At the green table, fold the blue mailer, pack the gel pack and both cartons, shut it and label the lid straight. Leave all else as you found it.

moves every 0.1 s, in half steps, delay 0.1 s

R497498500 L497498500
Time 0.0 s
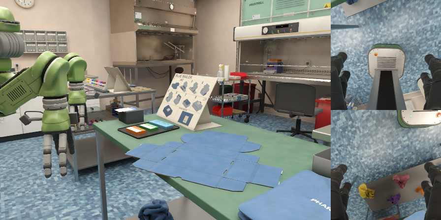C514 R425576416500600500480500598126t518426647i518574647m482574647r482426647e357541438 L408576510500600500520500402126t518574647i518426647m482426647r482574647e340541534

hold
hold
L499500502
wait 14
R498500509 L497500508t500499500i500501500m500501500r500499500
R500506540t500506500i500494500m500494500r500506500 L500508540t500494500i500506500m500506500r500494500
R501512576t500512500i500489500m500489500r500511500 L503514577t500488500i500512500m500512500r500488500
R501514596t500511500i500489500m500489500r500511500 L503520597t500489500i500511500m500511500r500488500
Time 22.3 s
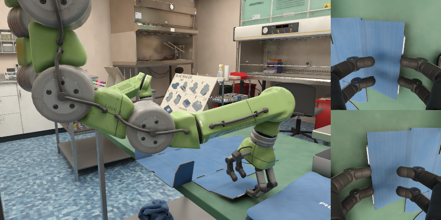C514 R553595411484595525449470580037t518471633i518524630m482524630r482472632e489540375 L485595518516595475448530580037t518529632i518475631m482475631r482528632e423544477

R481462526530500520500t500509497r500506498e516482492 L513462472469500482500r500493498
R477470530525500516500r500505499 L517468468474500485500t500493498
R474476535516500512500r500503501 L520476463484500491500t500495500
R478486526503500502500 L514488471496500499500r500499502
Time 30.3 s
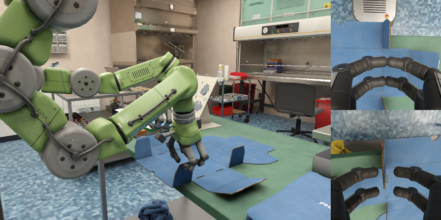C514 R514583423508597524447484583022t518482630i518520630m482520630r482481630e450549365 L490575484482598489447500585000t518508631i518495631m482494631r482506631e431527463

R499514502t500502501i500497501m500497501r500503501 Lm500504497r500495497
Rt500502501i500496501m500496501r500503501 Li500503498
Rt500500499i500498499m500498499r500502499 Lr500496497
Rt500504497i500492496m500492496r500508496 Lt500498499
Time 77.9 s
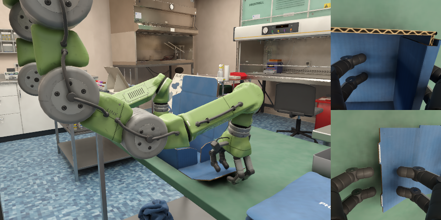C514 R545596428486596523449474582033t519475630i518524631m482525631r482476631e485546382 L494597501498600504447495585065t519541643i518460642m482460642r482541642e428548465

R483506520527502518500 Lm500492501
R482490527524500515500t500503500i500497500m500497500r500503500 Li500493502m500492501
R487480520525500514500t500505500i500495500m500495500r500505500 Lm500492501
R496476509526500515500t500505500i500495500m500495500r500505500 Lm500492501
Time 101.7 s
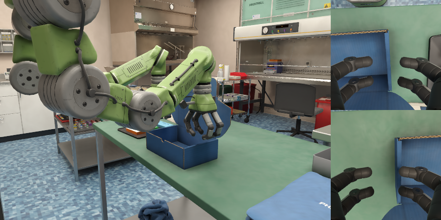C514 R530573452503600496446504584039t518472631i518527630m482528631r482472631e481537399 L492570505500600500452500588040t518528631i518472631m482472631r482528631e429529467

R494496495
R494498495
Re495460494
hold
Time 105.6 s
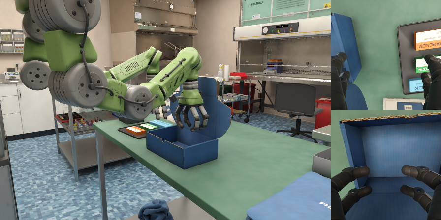C514 R523573477502600496446505584056t518464638i518537639m482536638r482464639e474537425 L486570531500600500451500587126t519574647i518426647m482426647r482574647e422529493

Rt500476502
Rt500488499i500514499m500514499r500486499
Rr500494499
hold
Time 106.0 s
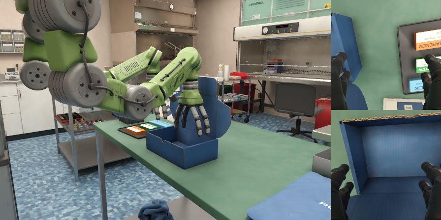C514 R523573477502600496446505584126t518428647i518570647m482571647r482429647e474537425 L486570531500600500451500587126t519574647i518426647m482426647r482574647e422529493

R501496496500496500500t500506500i500497500m500497500r500503500 L498498499500504500500t500497500i500504500m500503500r500496500
R509490482500484497500t500512500i500491500m500490500r500509500 L494500501500516500500t500491500i500509500m500509500r500491500
R516484469500470493500t500511500i500489500m500488500r500512500 L492500504500530500500t500489500i500512500m500511500r500489500
R519480462502464491500t500509499i500489499m500489499r500511499 L489500504500536500500t500490499i500511499m500511499r500490499
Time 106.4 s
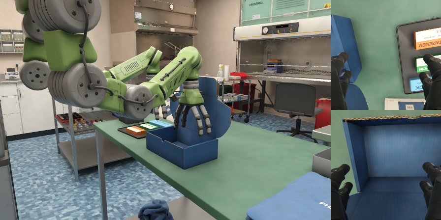C514 R524572476503600496442505581120t518433647i518569647m482569647r482431647e474536424 L486570531500600500456500590123t519570647i518430647m482430647r482570647e422529493

R520478460500462493500t500506500i500490500m500489500r500511500 L489500504500538500500t500493499i500511499m500510499r500490499
R520478463500464493500t500504500i500489500m500488500r500511500 L489500504500538500500t500494500i500512500m500511500r500489500
R520480463499464492500t500504500i500488500m500487500r500512500 L489502504500538500500t500495500i500513500m500512500r500488500
R522480464499462492500t500506500i500489500m500488500r500511500 L491500506500536500500t500494500i500512500m500512500r500488500
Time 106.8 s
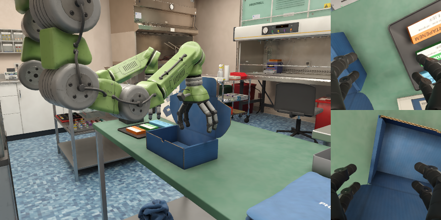C514 R528568468510600499423508563096t518443647i518555647m482554647r482445647e472536419 L484571533500600500482500598096t519558647i518445646m482444646r482556647e421528493

R520480463500462493500t500508500i500489500m500488500r500512500 L491502506500536500500t500493500i500505500m500505500r500490500
R520480463500464493500t500508500i500488500m500488500r500512500 L489500504501538498500t500492500i500504500m500505500r500495500
R520480463500464493500t500509500i500488500m500488500r500512500 L489500504501538498500t500491500r500497500
R520480463500464490500t500509500i500488500m500489500r500512500 L489500504500536500500t500501500i500505500m500504500r500496500
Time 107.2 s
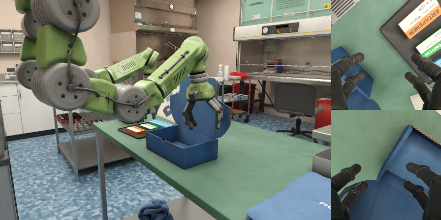C514 R533564461515599502409513539073t518452647i518541647m482539647r482460647e471535414 L482571534500600500510500600078t519550647i518455646m482454647r482544647e419527493

R522480461500464490500t500509500i500495500m500495500r500505500 L488502506500536500500t500497500i500512499m500512499r500488499
R520480463500462493500t500510500i500495500m500496500r500505500 L490502507502536501500i500500501m500501500r500500499
R520480463500462493500t500512500i500496500r500503500 L491500506500536500500t500495499i500497500r500503500
R520480463499464492500t500503499i500493499m500494499r500507499 L492500507500538500500t500497500
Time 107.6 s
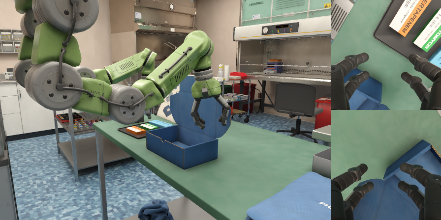C514 R538560453520598508403519513052t518463647i518531647m482530647r482469647e470535409 L480572536500600500536500593066t519545647i518463646m482463646r482536646e418526493

R520480463499464492500t500506498i500486497m500487497r500513497 L490502510500538500500e499502504
R520480463500464493500t500503499i500498499m500498499r500502499 L492500514500536500500i500499500
R518482466500466493500t500508499i500495499m500495499r500505499 L496500519500536500500
R511488478501480496500t500501501i500507502m500507502r500493502 L500500530500536500500
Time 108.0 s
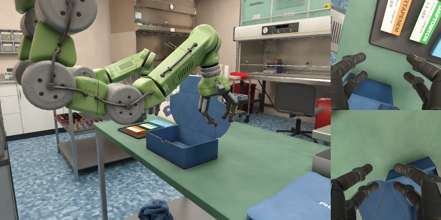C514 R542556446522597513403524490035t518470646i518522645m482521645r482478645e470534405 L479572537500600500558500582068t519542647i518458646m482458647r482542646e418526494

Ri500506501 L506502545501534498500
L517502570501524498500
Rr500498500 L529502592500514500500
L536500602
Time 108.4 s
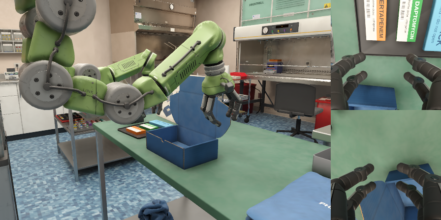C514 R544554443523596516406526478038t518473647i518527646m482527647r482473647e470533404 L481573548500600500577500563068t519542647i518458646m482458647r482542646e422523500

L539500602503498500500
L537500600
L535504596502496497500
L529528579502496497500
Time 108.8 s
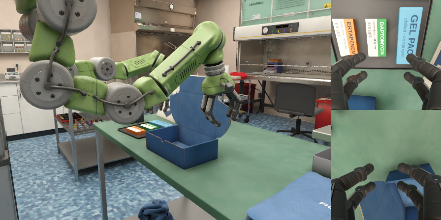C514 R545554443523596516406526478039t518473647i518528646m482527647r482472647e470533404 L489573569499600499578502562068t519542647i518458646m482458647r482542646e434517516

L521546556
L510536527
hold
hold
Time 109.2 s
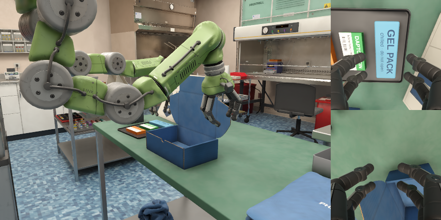C514 R544554443523596516406526478039t518473647i518528646m482527647r482472647e470533404 L494580582499600499578501563068t519542647i518458646m482458647r482542646e441513526

L498498496
hold
L498504499t500497500i500503500m500503500r500497500
L498524499i500505500m500505500r500495500
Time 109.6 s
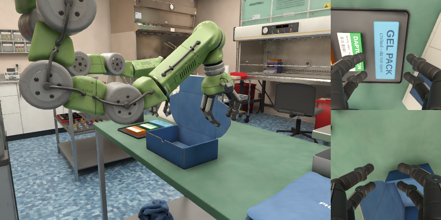C514 R544554443523596516406526478039t518473647i518528646m482527647r482472647e470533404 L494581582500600500577500563068t519542647i518458646m482458647r482542646e441514526

L497546500t500493499i500511499m500511499r500489499
L496554499t500498500i500502500m500502500r500498500
L494550498t500501500i500498500m500498500r500502500
L497540498
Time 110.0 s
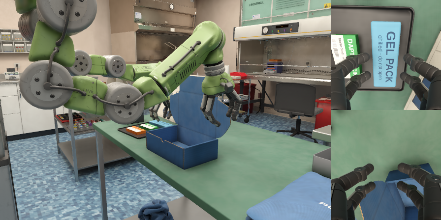C514 R544554443523596516406526478039t518473647i518528646m482527647r482472647e470533404 L494589583500600500577500563055t519537646i518465646m482465646r482534646e441517527

L498530496
L498514496
hold
L498498499
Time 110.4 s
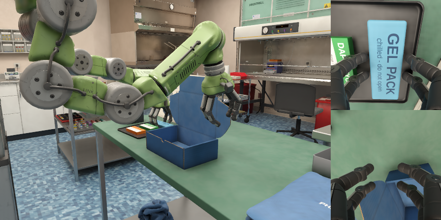C514 R544554443523596516406526478039t518473647i518528646m482527647r482472647e470533404 L494596582500600500577500563061t519539647i518461646m482462646r482538646e441519527

Lt500497500i500503500m500503500r500497500
Lt500491500i500509500m500509500r500491500
Lt500498500i500503500m500503500r500497500
Lt500495499i500508499m500508499r500492499
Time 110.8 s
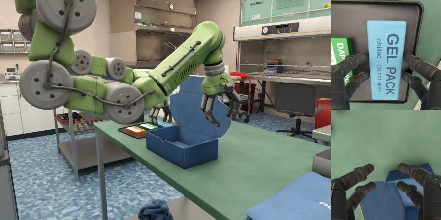C514 R544554443523596516406526478039t518473647i518528646m482527647r482472647e470533404 L494596583500600500577500563055t519536647i518464646m482464646r482535646e441519527

Lt500493498i500512498m500512498r500488498
Lt500491498i500513497m500514497r500486497
Li500512498
hold
Lm500512498
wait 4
L497496498
L497494498
L497494498
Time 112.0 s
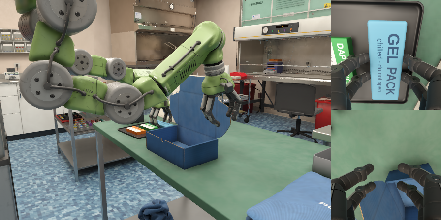C514 R544554443523596516406526478039t518473647i518528646m482527647r482472647e470533404 L494596583500600500577500563050t519533646i518467646m482467646r482533646e441519527

hold
hold
L497492498
L497466498
L498438496
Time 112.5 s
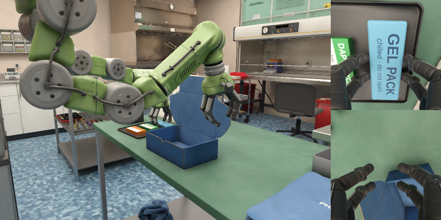C514 R544554443523596516406526478039t518473647i518528646m482527647r482472647e470533404 L493595583500600500577500563050t519533646i518467646m482467646r482533646e441519527

L499422494
L496420489
L489424472
L478436449
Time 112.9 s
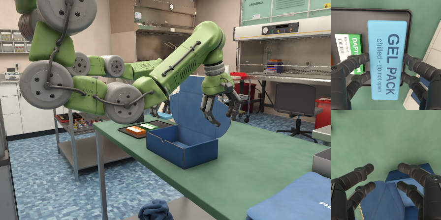C514 R544554443523596516406526478039t518473647i518528646m482527647r482472647e470533404 L493581582500600500577499563050t519533646i518467646m482467646r482533646e440516525

Re503502502 L469460424499502502500e466510445
L464482408
L461496398499504502500
L461500396
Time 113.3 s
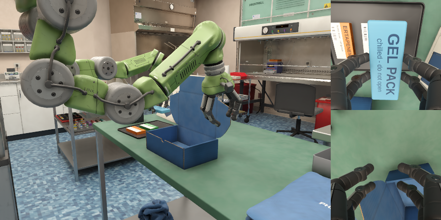C514 R544554443523596516406526478039t518473647i518528646m482527647r482472647e470533404 L489572571501600501578499563050t519533646i518467646m482467646r482533646e432518514

L463500395
L469502397499502502500
L488502396499504502500
L508502396
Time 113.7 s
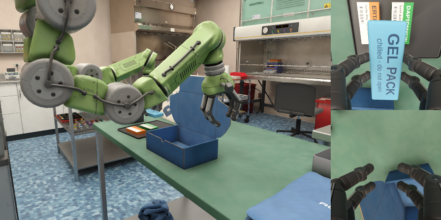C514 R544554443523596516406526478039t518473647i518528646m482527647r482472647e470534404 L480572547501600501579499561050t519533646i518467646m482467646r482533646e421524498

L530502400496504502500
L546502405
L555500409499502502500
L560500410500502500500
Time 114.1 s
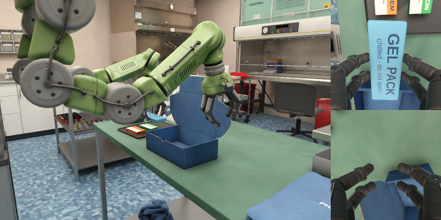C514 R544554443523596516406526478039t518473647i518528646m482527647r482472647e470534404 L484572528500600500580500559050t519533646i518467646m482467646r482533646e419526490

L559500411498504499500
L557498410
L556498412498502499500
L557500413498502499500
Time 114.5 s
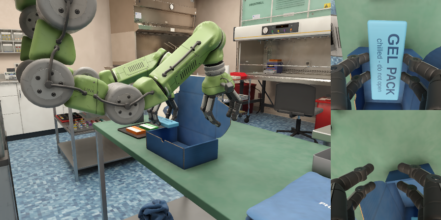C514 R545554443523596516406526478039t518473647i518528646m482527647r482472647e470534404 L498573507499600500582500558050t519533646i518467646m482467646r482533646e426527485

L556508415498504499500
L551518421
L535546446500502497500
L518572473
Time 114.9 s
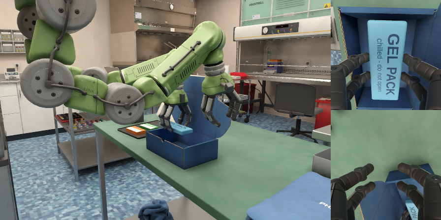C514 R545554443523596516406526478039t518473647i518528646m482527647r482472647e470534404 L510575488499600500583501556050t519533646i518467646m482467646r482533646e435527480

L504584491
L498578499
L496558502
L496538502
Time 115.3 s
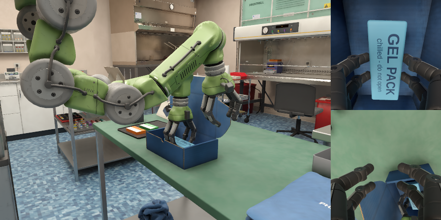C514 R545554443523596516406526478039t518473647i518528646m482527647r482472647e470534404 L513591484499600500583500556050t519533646i518467646m482467646r482533646e436534479

L497518500
L497504500
hold
hold
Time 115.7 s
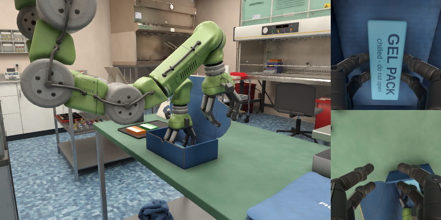C514 R545554443523596516406526478039t518473647i518528646m482527647r482472647e470534404 L513596484500600500583500556050t519533646i518467646m482467646r482533646e436536479

hold
hold
L498498503
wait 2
L497498500
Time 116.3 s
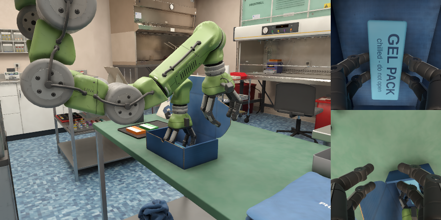C514 R545554443523596516406526478039t518473647i518528646m482527647r482472647e470534404 L513596485500600500583500556050t519533646i518467646m482467646r482533646e436537479

hold
L497500500t500495499i500509498m500509498r500490498
Lt500498500i500503500m500503500r500497500
Lt500501500i500499500m500499500r500501500
Lt500501500i500499500m500499500r500501500
Lt500502500i500498500m500498500r500502500
Lt500502500i500498500m500498500r500502500
Lt500505500i500494500m500494500r500505500
hold
Lr500504500
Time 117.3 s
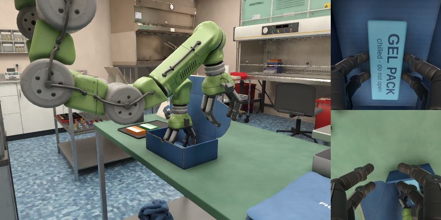C514 R545554443523596516406526478039t518473647i518528646m482527647r482472647e470534404 L513596485500600500583500556058t519537646i518463646m482463646r482537646e436537479

hold
L497494500t500501500
L497470500
L498442503
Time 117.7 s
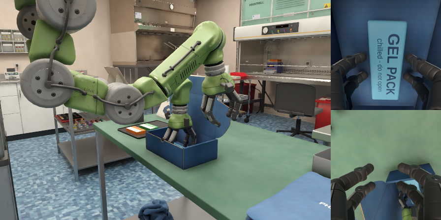C514 R545554443523596516406526478039t518473647i518528646m482527647r482472647e470534404 L513596485500600500583500556065t519540646i518459646m482460646r482541646e436537479

L494418505
L488406513
L472420537
L456446562500498503500
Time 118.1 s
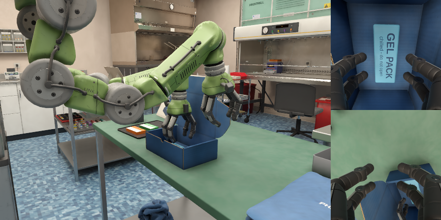C514 R545554443523596516406526478039t518473647i518528646m482527647r482472647e470534404 L512580486501600500583499556065t519541646i518459646m482459646r482541646e435531479

L443474580
L438490586499498502500
L437498588500496500500
L437498588
